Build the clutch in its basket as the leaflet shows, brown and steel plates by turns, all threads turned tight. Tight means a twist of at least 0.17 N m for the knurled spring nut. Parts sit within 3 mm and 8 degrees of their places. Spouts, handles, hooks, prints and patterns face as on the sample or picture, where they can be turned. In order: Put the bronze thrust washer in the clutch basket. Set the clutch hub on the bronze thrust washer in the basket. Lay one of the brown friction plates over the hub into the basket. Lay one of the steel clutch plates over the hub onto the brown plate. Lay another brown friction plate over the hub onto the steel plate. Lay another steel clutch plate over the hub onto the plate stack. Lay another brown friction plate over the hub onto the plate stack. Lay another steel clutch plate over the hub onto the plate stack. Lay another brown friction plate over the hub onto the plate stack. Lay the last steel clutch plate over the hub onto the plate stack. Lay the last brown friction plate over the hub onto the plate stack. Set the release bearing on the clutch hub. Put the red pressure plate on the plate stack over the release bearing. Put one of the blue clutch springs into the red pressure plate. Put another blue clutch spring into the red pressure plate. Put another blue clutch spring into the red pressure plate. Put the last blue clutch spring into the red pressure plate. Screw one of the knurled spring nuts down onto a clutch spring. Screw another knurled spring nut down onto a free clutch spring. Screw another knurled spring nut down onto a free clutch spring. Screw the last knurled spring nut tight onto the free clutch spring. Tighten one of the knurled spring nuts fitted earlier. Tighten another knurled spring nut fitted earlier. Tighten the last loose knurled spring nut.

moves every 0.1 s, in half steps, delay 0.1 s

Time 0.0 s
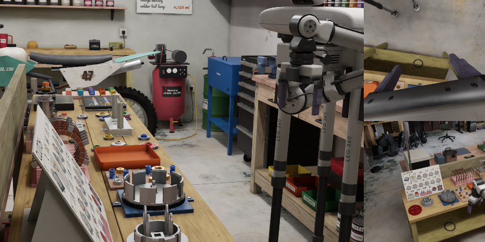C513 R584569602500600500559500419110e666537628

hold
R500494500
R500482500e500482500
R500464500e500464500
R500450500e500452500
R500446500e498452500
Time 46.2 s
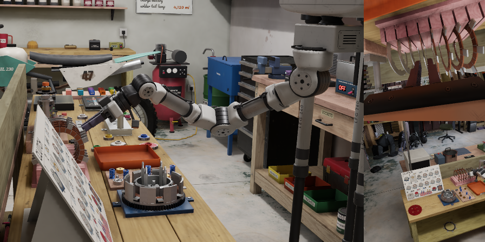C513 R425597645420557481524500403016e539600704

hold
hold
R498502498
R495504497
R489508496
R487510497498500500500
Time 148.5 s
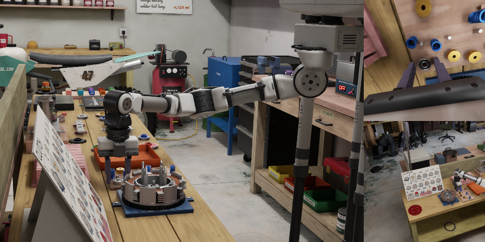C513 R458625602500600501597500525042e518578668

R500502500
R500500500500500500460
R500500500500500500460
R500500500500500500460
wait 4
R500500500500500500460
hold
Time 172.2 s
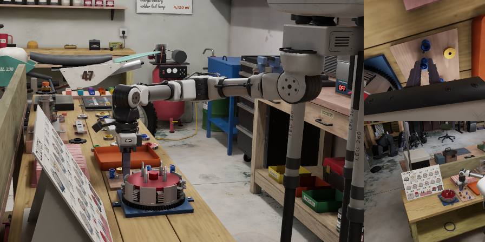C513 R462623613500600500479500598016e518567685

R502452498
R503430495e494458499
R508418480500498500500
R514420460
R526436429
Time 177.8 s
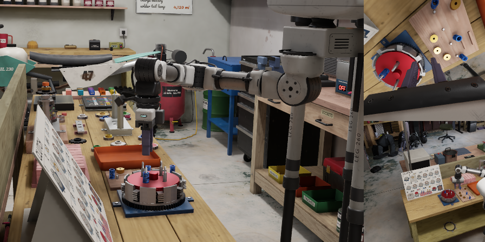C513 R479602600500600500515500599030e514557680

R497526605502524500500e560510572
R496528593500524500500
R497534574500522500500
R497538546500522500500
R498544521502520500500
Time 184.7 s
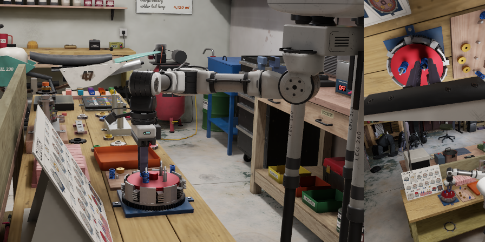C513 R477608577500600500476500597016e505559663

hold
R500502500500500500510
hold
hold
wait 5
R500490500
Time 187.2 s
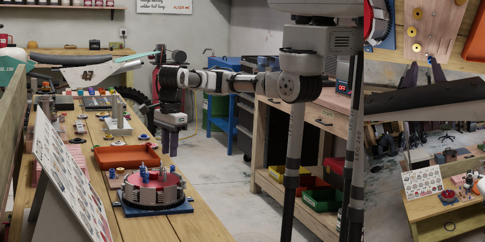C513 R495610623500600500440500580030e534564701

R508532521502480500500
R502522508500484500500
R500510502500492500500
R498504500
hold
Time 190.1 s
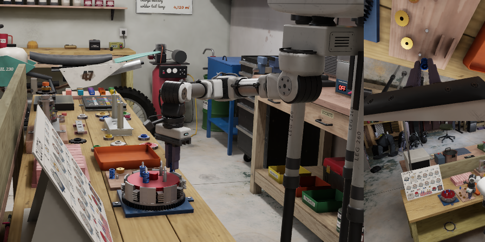C513 R496620627500600500431500573016e541570705

R501424485500522500500e481446496
R498424470500526500500e469424488
R494440442500522500500e448430468
R493458418500518498500e430456445
R494470401500514498500
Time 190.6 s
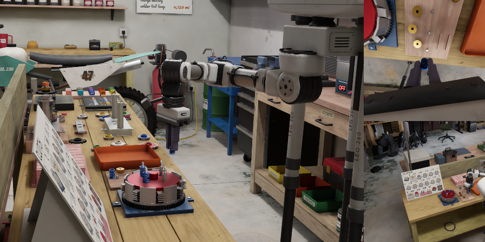C513 R496604619500600500446500584016e534556702

R493476395500512500500
R492478393498510502500e427478415
R492476393498510500500e436472415
R493476395498512500500
R493478397500512500500
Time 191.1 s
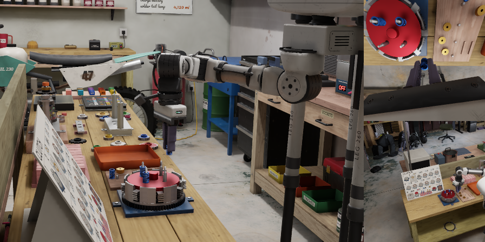C513 R494597592501600500455500589016e516550682

R492478400500512500500
R493482406500514500500e462482412
R495492427498518500500e476482433
R496504452498522502500e485494458
R498514478500520500500e494502481
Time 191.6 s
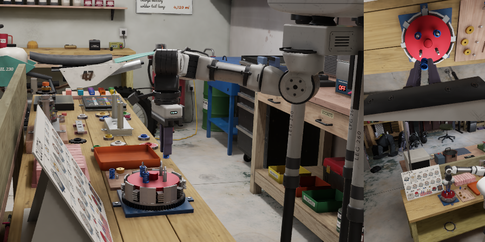C513 R492594570501600500467500595016e505545660

R498512492500514500500e497506496
R500510500500508500500e500502502
Re500500502
hold
hold
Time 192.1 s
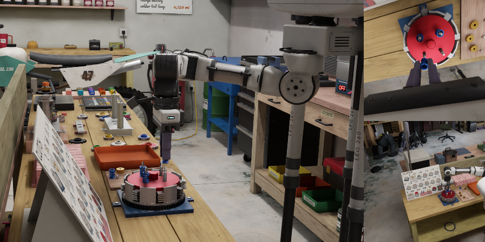C513 R492596568500600500476500597016e504546657

hold
R500502500
R500508500
R500516500
R500522500
R500526500
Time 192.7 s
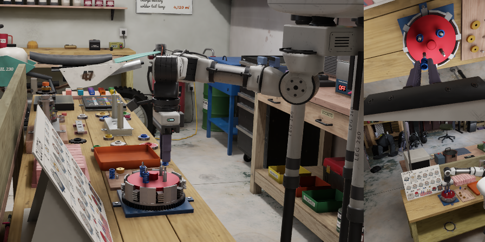C513 R492598568501600500476500597016e504547658

R500528500
R500528500
R498528500
R498526500
R500524500
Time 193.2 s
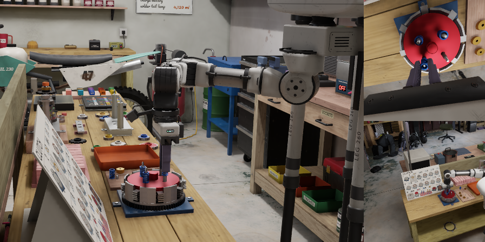C513 R492605568500600500476500597016e503551658

R500518500
R500512500
R500506500
hold
hold
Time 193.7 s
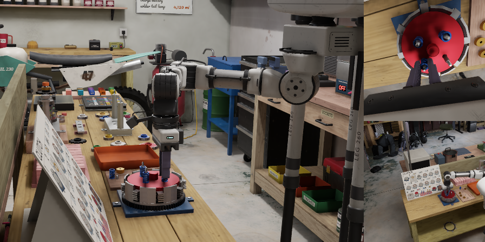C513 R492608568500600500476500597016e503553658

hold
R500500500500500500510
hold
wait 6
R500492500e500490502
R500478500500504500500e500484502
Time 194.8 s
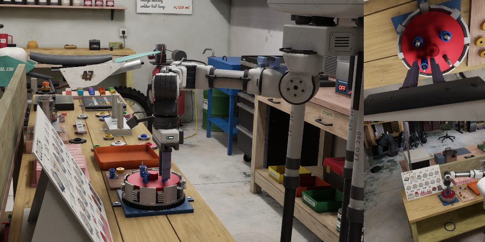C513 R492608568500600500476500597026e503553658

R498454502500510500500e502470500
R493440507500518500504
R479446525500522500500
R462464544500522500500
R444494565500518500500e518496549
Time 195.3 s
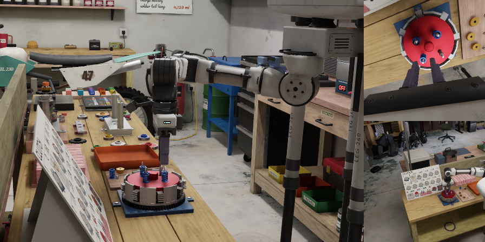C513 R490598570500600500487500599026e504547659

R432514575500512500500e521504555
R427524582500510500500
R427526584500510500500
R427524582500512500500
R427526582500512500500e520510537
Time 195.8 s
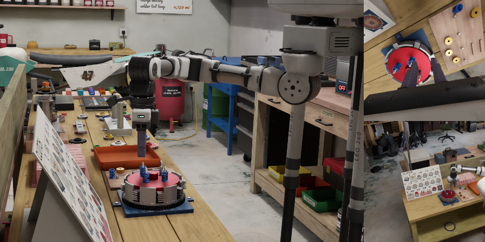C513 R474600589501600500499500600030e509549672

R427524582502510502500
R429524582502510502500
R437528570500512500500
R449534559500514500500e507518513
R468540535500516500500e504514507
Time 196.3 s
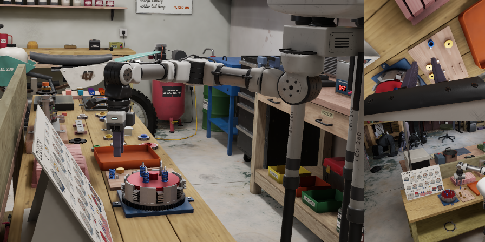C513 R456607609501600500509500600030e513553679

R485542517500518502500
R497538505500514502500
R500524500500510500500
R500512500
R500504498500502500500
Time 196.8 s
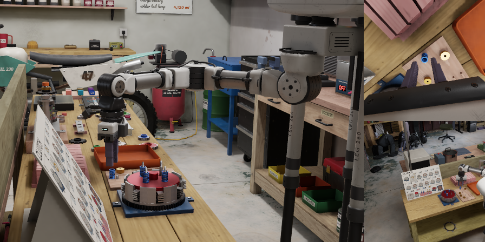C513 R452616614501600500521500598030e514557680

hold
hold
hold
R500504502
R500510502
R500518502
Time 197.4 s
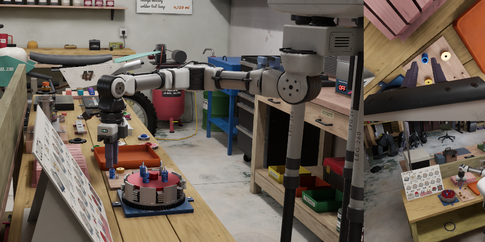C513 R452616614501600500522500598030e514557680

R500524500500500502500
R500524500
R500520500
R500514500
R500510500
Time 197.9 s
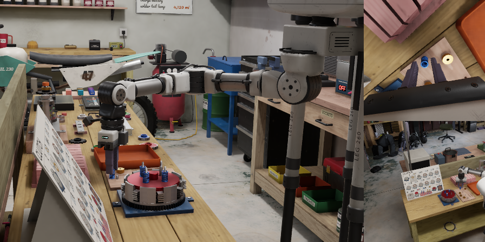C513 R452621614500600500522500598030e514560680

R500506500
hold
hold
R498500500500500500470
hold
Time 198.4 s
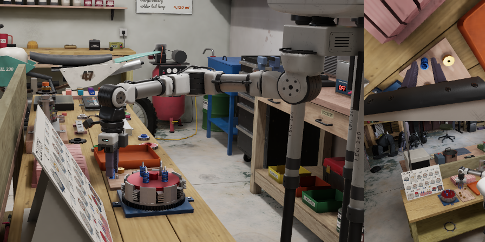C513 R452623614500600500522500598030e514561680

R500500500
hold
hold
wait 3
R500492500
R500482500500498500500e498486498
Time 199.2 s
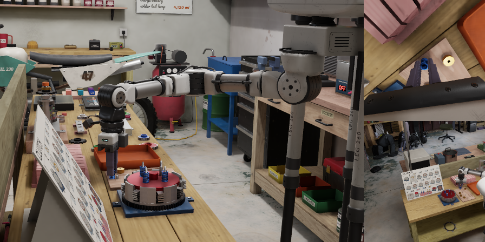C513 R452623614500600500522500598016e514561680

R500458500500492500500e498470500
R504436499500484500500
R513422491500480500500
R524422479500478500500
R545438458500480498500e497470495
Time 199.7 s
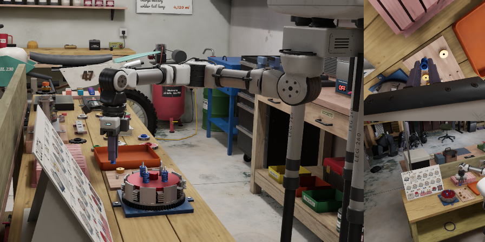C513 R453609613500600500511500599016e514555680

R562456442500482498500e494472489
R573468430500486498500
R579474429500488500500
R579470427500488500500e487484476
R579472429500488498500e483484469
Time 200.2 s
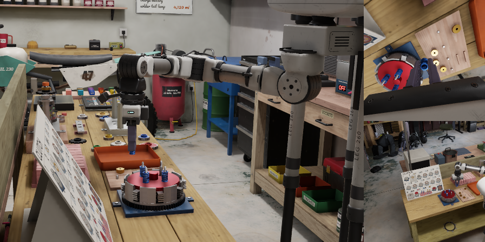C513 R470599598500600500497500600016e513549678

R577474429500488498500e483482467
R572478434500488498500e482486463
R559488447500484500500e485490468
R541502463500480500500
R520510480500480500500
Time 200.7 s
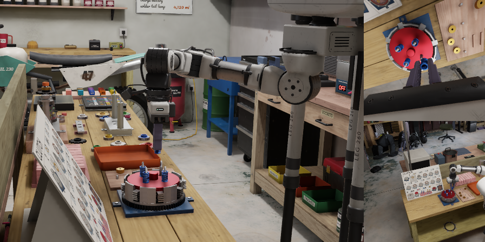C513 R487594582500600501485499599016e509545670

R507514493500486498500
R502508498500492498500
R500504500
hold
hold
hold
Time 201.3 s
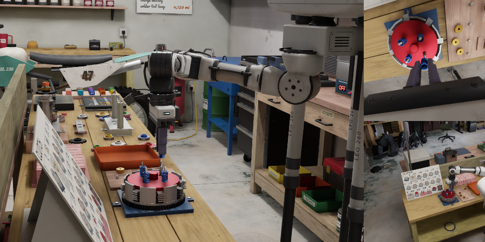C513 R489596580501600500476500597016e508547668

R498502500
R498508502
R500516502
R500522500498500502500
R500526500
R500528500
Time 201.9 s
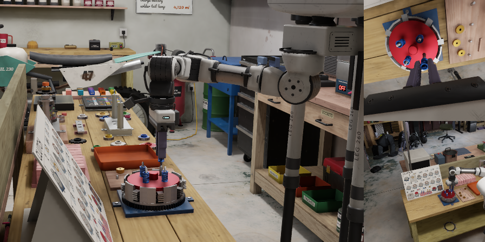C513 R489599580500600500476500597016e508548668

R500528500
R500528500e500506500
R500526500
R500524500
R500518500
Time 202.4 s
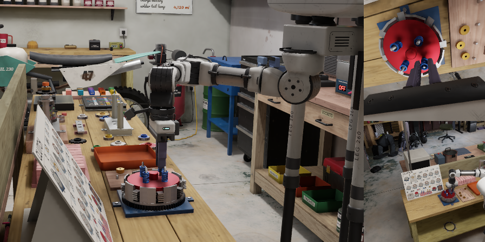C513 R489606580500600500476500597016e508551669

R500514500
hold
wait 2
R498500500500500500510
hold
hold
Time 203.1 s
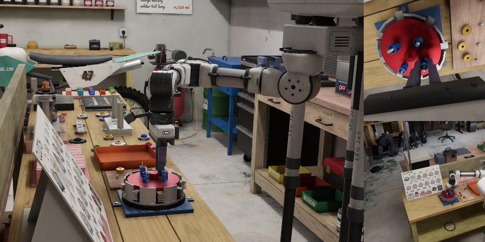C513 R489608580500600500476500597016e508553669

hold
hold
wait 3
R502492500
R500478500500502500500
R499454504500508500500
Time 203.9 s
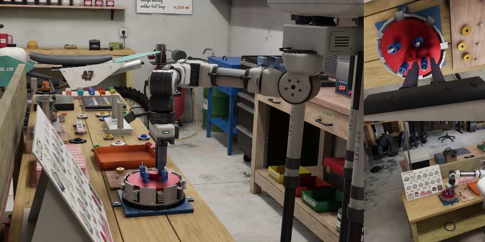C513 R489607580500600500476500597026e508553669

R498440511500514500511
R493454534500518500500e516474527
R487484558502518500500e526486548
R480518584502516498500e536510564
R478540594500514498500e543526573
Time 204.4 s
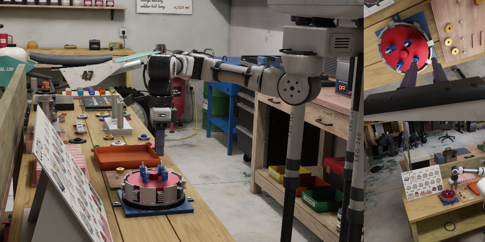C513 R487598588500600500489500599037e511548674

R478552590500512500500e545528568
R483554575500512500500
R489554547500512500500
R495550526500512500500
R498540509502510500500
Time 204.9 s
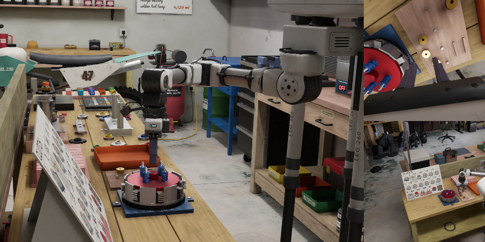C513 R483611607500600500500500600037e520555689

R498524502502508500500
R500512498
hold
hold
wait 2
R500508502
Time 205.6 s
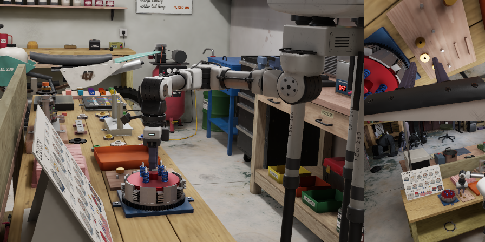C513 R483616607501600500504500600037e521558689

R500518502
R500528502
R500534500e503510504
R500532500
R500526500
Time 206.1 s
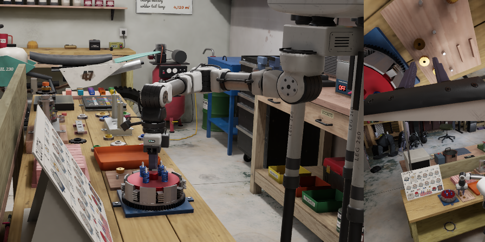C513 R483622607501600500504500600037e521560689

R500518500
R500512500
hold
hold
R500500500498500500463
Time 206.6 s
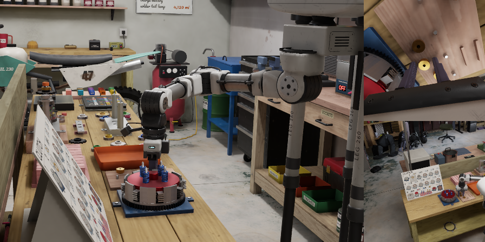C513 R483625607501600500504500600037e521562689

hold
hold
hold
hold
hold
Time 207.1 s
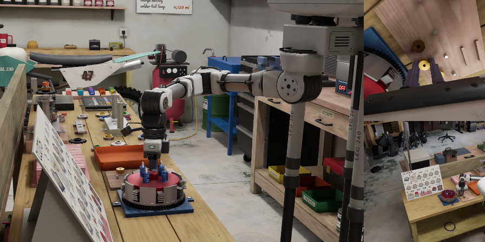C513 R483625607500600499504501600023e522562690

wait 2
R500492500
R500480500500496500500
R500456500500490500500
R500434498500482500500
R500420490500472500500
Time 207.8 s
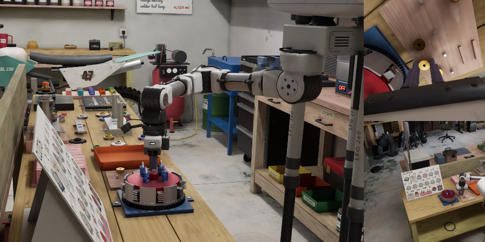C513 R483621607500600500501500600023e522560690

R499422476500464500500
R498440460500460500500
R495460446500460500500e466472454
R495472438500460500500e465474450
R497474433500462502500
